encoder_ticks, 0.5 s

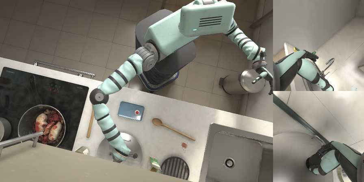R joints 36 99 -36 82 89 -74 87, 473 -651 56, -1 1 -100, 52 -86 -1, 32, tips 12 15 104, 17 59 105, 3 59 105. L joints 18 37 6 130 53 -37 107, 510 210 216, 43 -89 17, -89 -44 -7, 81, tips 13 10 103, 18 -89 104, 3 -89 105. Torso joints 217. Base. Camera 263 -399 1046, -8 5 -100, 51 86 0
2456,3177,1637,2983,3056,1204,3039,32,12,15,104,17,59,105,3,59,105,2254,2464,2121,3524,2652,1625,3265,81,13,10,103,18,-89,104,3,-89,105,217,0,0,2048

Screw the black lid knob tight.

2742,2950,1509,2719,3203,554,3828,18,14,34,100,17,45,102,3,52,103,2250,2463,2117,3521,2651,1632,3258,81,13,10,103,18,-89,104,3,-89,105,220,0,0,2048
